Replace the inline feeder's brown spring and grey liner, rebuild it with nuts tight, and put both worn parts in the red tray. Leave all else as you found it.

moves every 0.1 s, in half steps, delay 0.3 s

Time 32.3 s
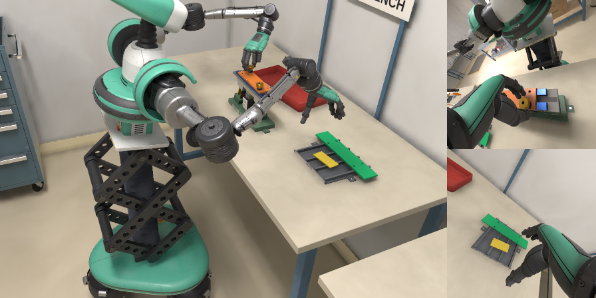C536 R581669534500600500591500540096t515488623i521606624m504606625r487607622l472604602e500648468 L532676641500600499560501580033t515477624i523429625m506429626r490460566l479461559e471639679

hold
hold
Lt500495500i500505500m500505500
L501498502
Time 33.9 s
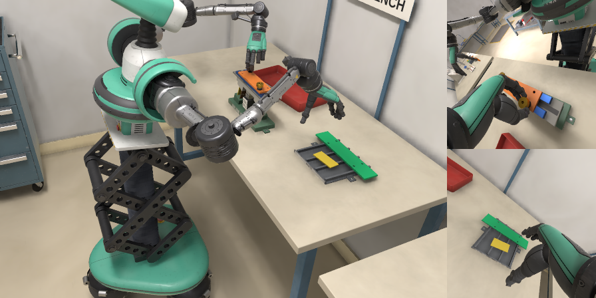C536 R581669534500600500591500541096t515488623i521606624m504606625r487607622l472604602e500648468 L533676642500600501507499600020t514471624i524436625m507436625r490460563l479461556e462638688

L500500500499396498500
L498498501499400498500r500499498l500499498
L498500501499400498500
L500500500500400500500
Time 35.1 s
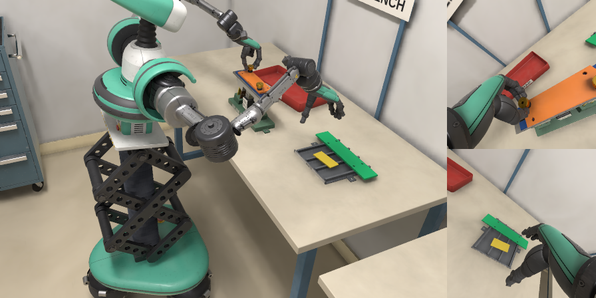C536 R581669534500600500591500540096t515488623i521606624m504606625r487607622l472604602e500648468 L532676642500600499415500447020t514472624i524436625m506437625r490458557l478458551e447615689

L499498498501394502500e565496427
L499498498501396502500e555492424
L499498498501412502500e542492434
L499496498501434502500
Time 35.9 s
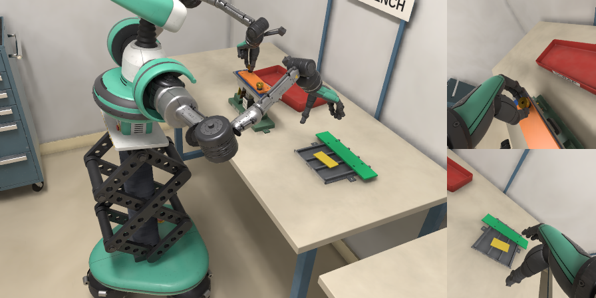C536 R581669534500600500591500540096t515488623i521606624m504606625r487607622l472604602e500647468 L532676642501600500528499404020t514472624i524437625m506437625r490458556l478458551e470609663

L497498499500508500500t502490497m500505498r500499499
L497498499500522500500t501496499i499503499m500502499r500499500
L497498499501554502500t499500500i500499500m500499500r500501500e474484522
L500498500501586502500t499501500i500499500r500501500
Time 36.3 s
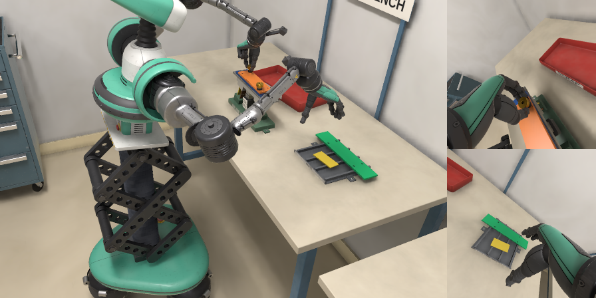C536 R581669534500600500591500540096t515488623i521606624m504606625r487607622l472604602e500647468 L532676642500600500531500405020t514472624i524436625m506437625r490458556l478458551e471610661

L500498500500604500500t499502500i500499500m500498500e441484560
L498498501500608500500t500502500i500498500m500498500
L498498501500608500500t500504500i500496500m500495500r500500501l500500501
L500498500500608500500i500496500m500494500r500500503l500501501e428520577
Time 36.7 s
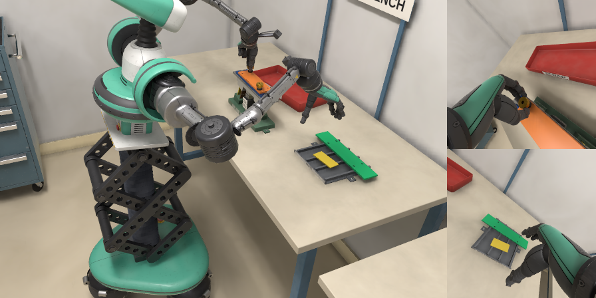C536 R581669534500600500591500540096t515488623i521606624m504606625r487607622l472604602e500647468 L532676641499600500487500401023t515473624i524434625m506436626r490458556l478458551e466608666

L500500500500608500500r500501503l501502505
L498500501500608500500m501498500r500501506l501501503e432544570
L499502503499608503500l501502505
L501500502498608501500l500501504e452554550
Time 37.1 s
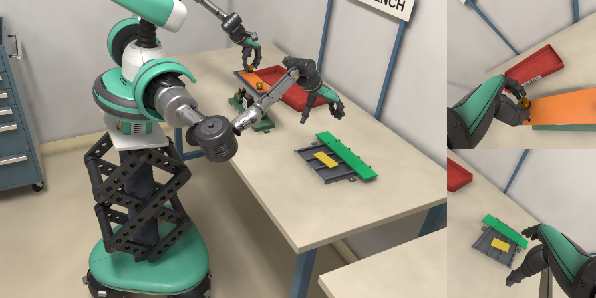C536 R581669534500600500591500540096t515488623i521606624m504606625r487607622l472604602e500647468 L532675641500600500421500438032t515477624i524430625m506430626r490458558l478459552e453609681

L501500502498604501500r500500502l500501504
L501500502498602501500r500500502
L503500501498600501500r500500502e516578522
L503500501498602501500r500500502
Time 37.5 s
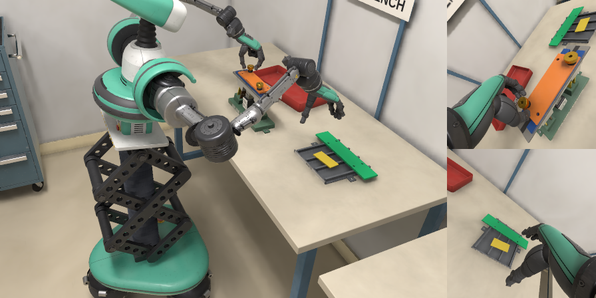C536 R581669534500600500591500540096t515488623i521606624m504606625r487607622l472604602e500648468 L532675641500600501401500511033t514477624i524430625m506429626r490459563l478461558e441619694

L501502502499606503500
L500500500498608501500
L499500498498610501500
L499500498498610501500
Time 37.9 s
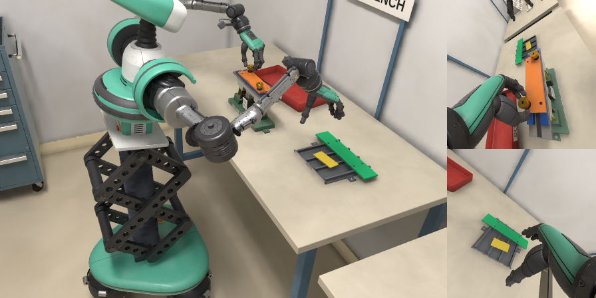C536 R581669534500600500591500540096t515488623i521606624m504606625r487607622l472604602e500648468 L532675642500600501432499574033t514477624i524430625m507429626r490460566l478461559e442632698

L501500497501610502500e587508440
L502500499501608502500e583494431
L500500500501592502500
L500500500503570501500e549494448
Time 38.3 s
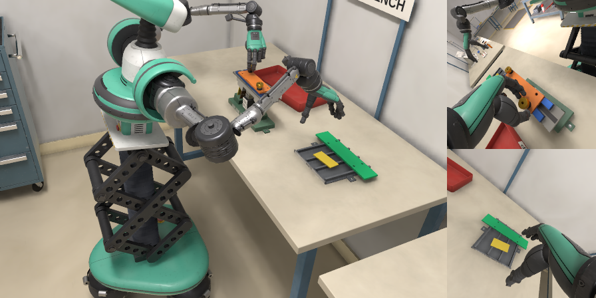C536 R581669534500600500591500540096t515488623i521606624m504606625r487607622l472604602e500648468 L532676642501600500503500600033t515477624i524430625m507429626r490460566l478461559e457639692

L500500500502540499500
L498498501502516499500
L498500501
hold
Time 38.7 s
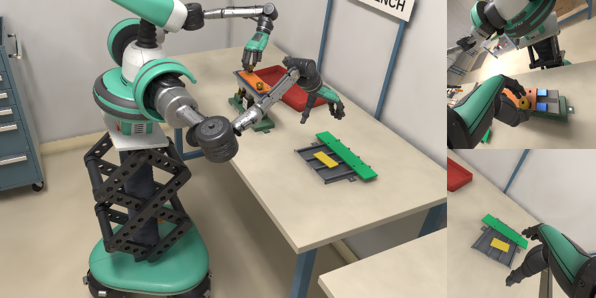C536 R581669534500600500591500540096t515488623i521606624m504606625r487607622l472604602e500648468 L533675641500600499558500581033t514477624i524430625m507429626r490460566l478461559e471639680

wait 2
L500500500t500496500i500504500m500505500
Lt500495500i500505500m500506500
L500502500501498502500i500505500m500506500
L500502500501496502500t500496500i500506500m500506500
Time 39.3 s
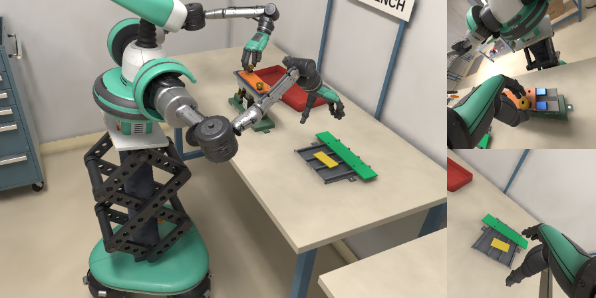C536 R581669534500600500591500540096t515488623i521606624m504606625r487607622l472604602e500648468 L533676642500600500561500579033t515477624i524430625m507429626r490460566l478461559e472638679

L500500500500492500500t500501500i500506500m500506500
L500500500500486500500t501499500i500501500m500501500
L499500503500476500500t501493498i499502498m500502498r500500499
L501500502500462500500t502487497i499504498m499504497r500500497l501500497e474494527
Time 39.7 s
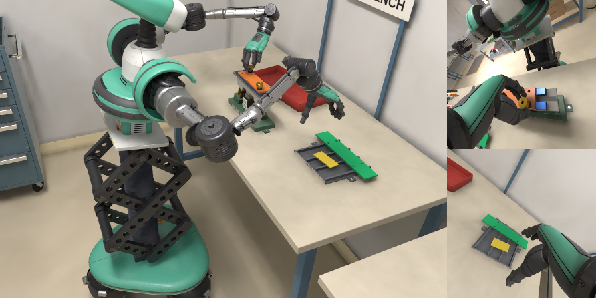C536 R581669534500600500591500540096t515488623i521606624m504606625r487607622l472604602e500648468 L533676642500600500560500580023t515473624i524435626m507435626r490460566l478461559e472639678

L501500502500436500500t502486496i499506498m499506497
L498498501500412500500t502488497r500500497
L498498501499398498500r500500497l501499498e418492562
L498498501499394498500m500506498l501499498
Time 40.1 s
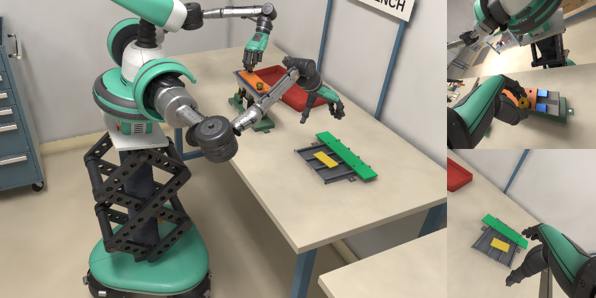C536 R581669534500600500591500540096t515488623i521606624m504606625r487607622l472604602e500648468 L533676642499600500545500589021t514472624i524436625m506436625r490460565l478461559e469639682

L498498501499394498500r500500497l500499498
L499500498499396498500e429474533
L500500500500398500500r500499497l500500498
L500500500500398500500
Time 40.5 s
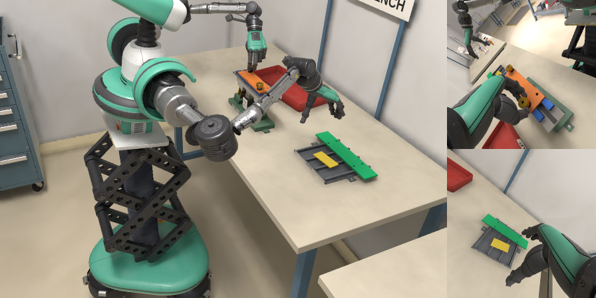C536 R581669534500600500591500541096t515488623i521606624m504606625r487607622l472604602e500647468 L533676642499600501479499598020t515471624i524436625m506437625r490460561l479460555e454637693

L500500500500398500500r500499498l500499498e471450496
L497500499499400498500
L497498499502398499500r499499498
L499498498500396500500
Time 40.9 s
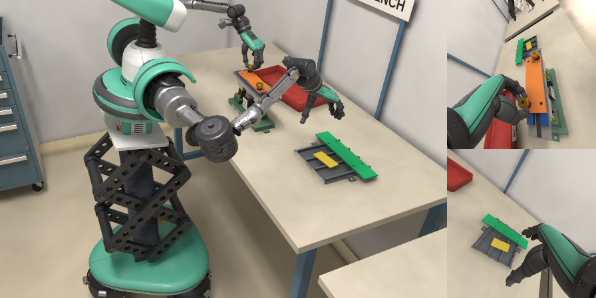C536 R581669534500600500591500540096t515488623i521606624m504606625r487607622l472604602e500648468 L533676642499600500419499559020t514472624i524436625m506437625r490459558l479460553e441631698

L499498498500394500500e545448456
L500498500502394499500
L500498500502392499500e569452432
L499498498500392500500
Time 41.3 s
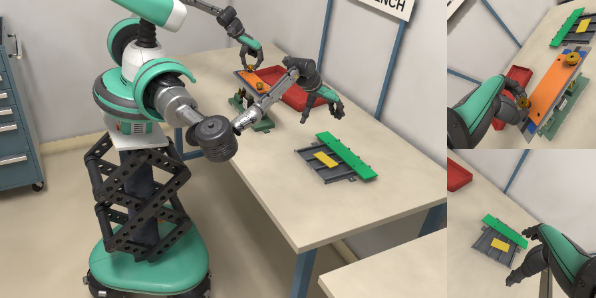C536 R581669534500600500591500540096t515488623i521606624m504606625r487607622l472604602e500647468 L532676642499600499400499492020t514471624i524436625m506437625r490458556l478459552e442621694

L499498498501394502500e572472423
L499498498501394502500
L499498498501394502500
L499498498501396502500e555494424
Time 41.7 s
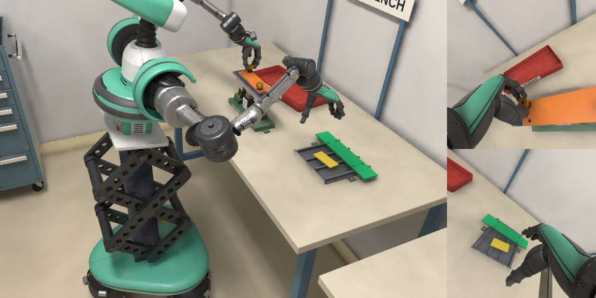C536 R581669534500600500591500540096t515488623i521606624m504606625r487607622l472604602e500647468 L532676642501600499433500426020t514471624i524436625m506437625r490458556l478459552e454612682

L499498498501412502500e541490432
L499498498501434502500
L499498498499462503500
L499498498499484503500
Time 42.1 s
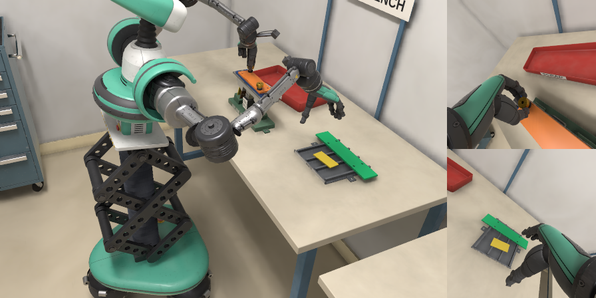C536 R581669534500600500591500540096t515488623i521606624m504606625r487607622l472604602e500648468 L532676642501600500500500400020t514472624i524437625m506437625r490458556l478459552e467610668

hold
hold
hold
hold
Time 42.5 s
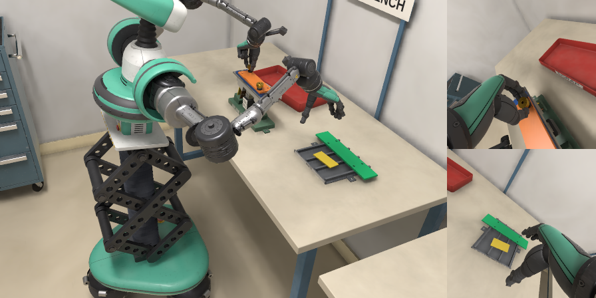C536 R581669534500600500591500541096t515488623i521606624m504606625r487607622l472604602e500648468 L532676642500600500532500405020t514471624i524436625m506437625r490458556l478459552e471610662

L498498501500508500500t501493499i499504499m500504499r500499500
L497496499500522500500t500499500i500501500m500501500r500500499
L497498499498554501500t500501500i500499500m500499500r500501500e473484525
L500498500498586501500t499501500i500499500m500498500r500501500
L498498501500604500500t499502500i500498500m500498500
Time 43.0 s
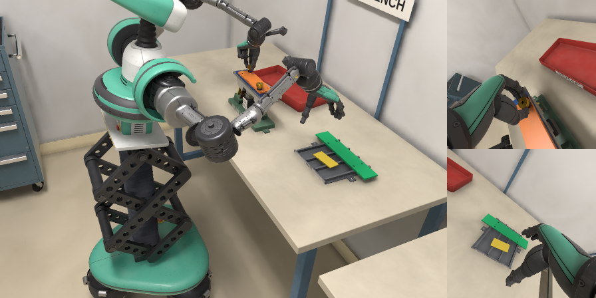C536 R581669534500600500591500540096t515488623i521606624m504606625r487607622l472604602e500648468 L532676642500600500530500405020t514472624i524436625m506437625r490458556l478459552e471610662

L498498501500608500500t500503500i500498500m500497500r500499500e436496568
L500500500500608500500t500504500i500495500m500494500r500501502l500501502
L500500500500608500500r500501506e430520575
L500500500500608500500m500497500l500502505
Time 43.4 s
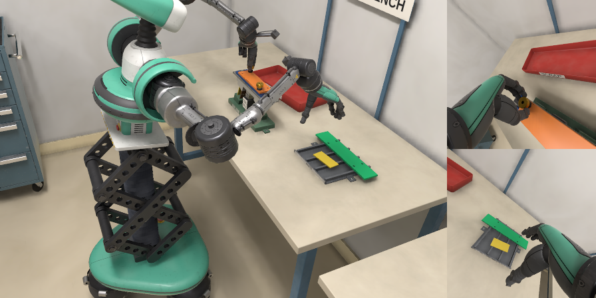C536 R581669534500600500591500540096t515488623i521606624m504606625r487607622l472604602e500647468 L532675641500600499477499403024t514473624i524434626m506434626r490459556l478459552e463608670

L499498503500608500500i499499500l500501504e430542570
L499500503498608501500t501500500r500500502l500500502
L501502502498608501500r500500502l501500502
L501502502498604501500r500500502e471552536
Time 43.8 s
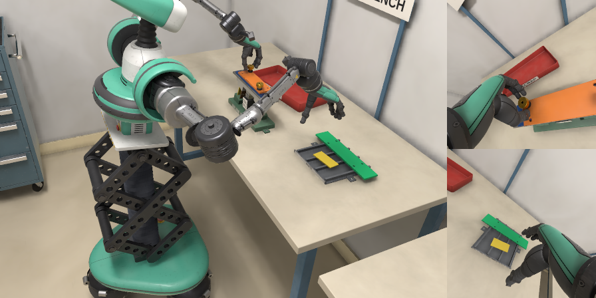C536 R581669534500600500591500540096t515488623i521606624m504606625r487607622l472604602e500648468 L532675641499600500416499446033t514477624i524429626m506429626r490460561l478460554e449611685

L503500501498602501500r500500502
L502498499498600501500r500500502l500500502e515578522
L502502499496602501500
L501504504497606503500
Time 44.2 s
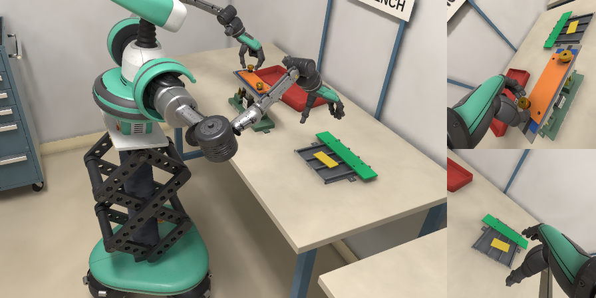C536 R581669534500600500591500540096t515488623i521606624m504606625r487607622l472604602e500648468 L532675641499600501402499520033t515477624i523429626m506429626r490460564l479461558e440622695

L501500502498608501500
L499500498498610501500
L499500498500610500500e583520454
L501500497500610500500
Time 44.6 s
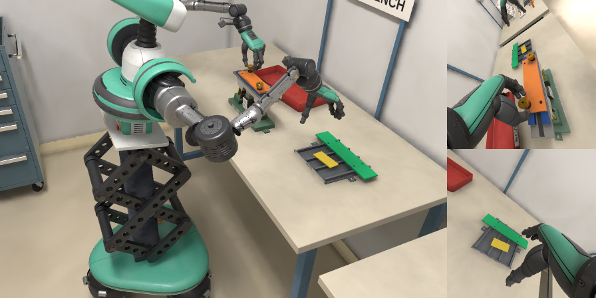C536 R581669534500600500591500540096t515488623i521606624m504606625r487607622l472604602e500647468 L532676642499600501440499580033t515477624i523429626m506429626r490460566l478461560e445635697

L502498499500608500500e583492431
L500498500501592502500
L497498499503570501500
L497504499503540501500
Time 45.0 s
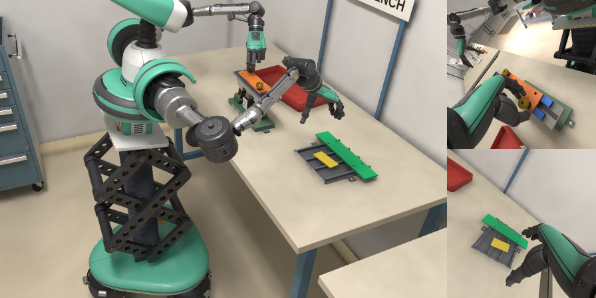C536 R581669534500600500591500540096t515488623i521606624m504606625r487607622l472604602e500648468 L532676642501600500513500599033t515477624i523429626m506429626r490460566l478461560e461640689

hold
hold
L501498502502500499500
hold
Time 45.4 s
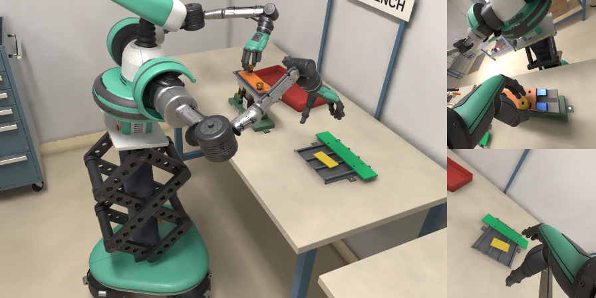C536 R581669534500600500591500540096t515488623i521606624m504606625r487607622l472604602e500647468 L532676641500600500560500580033t515477624i523429626m506429626r490460566l478461560e472639679

Lt500499500i500502500m500502499
Lt500495500i500506500m500506499
hold
L498500501500498500500t500496500i500506500m500505500
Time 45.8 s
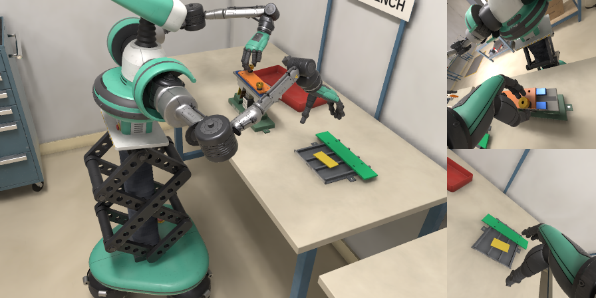C536 R581669534500600500591500540096t515488623i521606624m504606625r487607622l472604602e500647468 L533675642500600500561499579033t515477624i523429626m506429626r490460566l478461560e472639678

Lt500496500i500506499m500504500
L500500500498494501500t500501500i500501499m500504500
L500500500498488501500t500499500i500502500m501500500
L500500500500478500500t501494498i500504499m500501499r500500499l501500499e485494516
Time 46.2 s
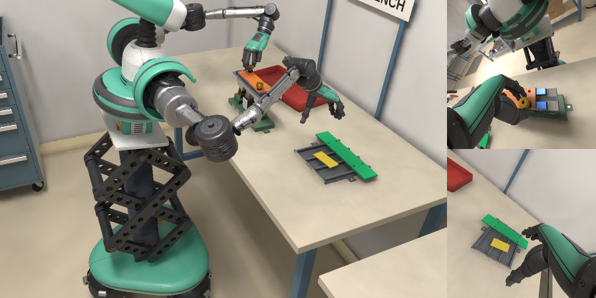C536 R581669534500600500591500540096t515488623i521606624m504606625r487607622l472604602e500647468 L533675642500600501560499580024t515473624i524434626m506435625r490460566l478461560e472639678

L498500501500468500500t501489498i499506499m500503499r500500497l501500497
L498500501500444500500m500504499
L500498500500418500500r500500497l501500497e437498555
L498500501500400500500i499506499r500500497l501500498
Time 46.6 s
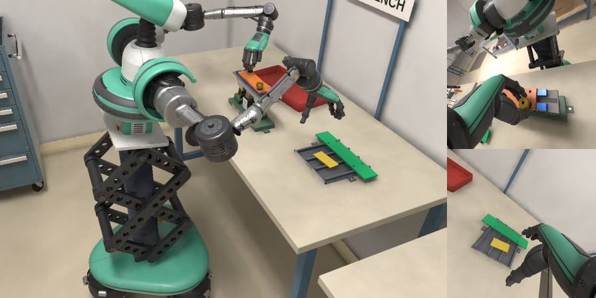C536 R581669534500600500591500540096t515488623i521606624m504606625r487607622l472604602e500647468 L533676641500600500553500585022t515473624i524436626m506436625r490460566l479461559e471639680

L498500501499396498500t503489497i499506498m499504498l500500498
L498500501499396498500t503488497i499507498m499505498r500500497l500500498e415482548
L500500500499396498500t504487497i499507498m500506498l500500498
L498500501500396500500m500505498r500499497l500499498
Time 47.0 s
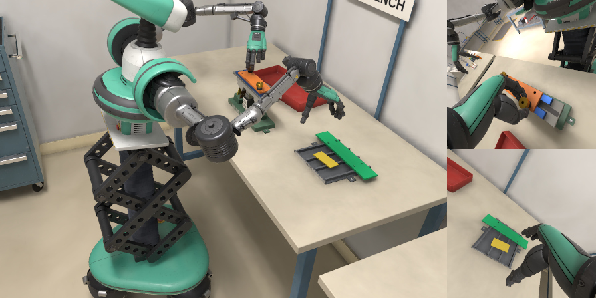C536 R581669534500600500591500541096t515488623i521606624m504606625r487607622l472604602e500647468 L533676642500600501503499600021t514472624i524436626m507436625r490460562l479461556e460638690

L498500501500398500500l500499498e448458510
L497500499499400498500r500499498
L497500499501400497500
L497500499502398499500r500499499l500499499
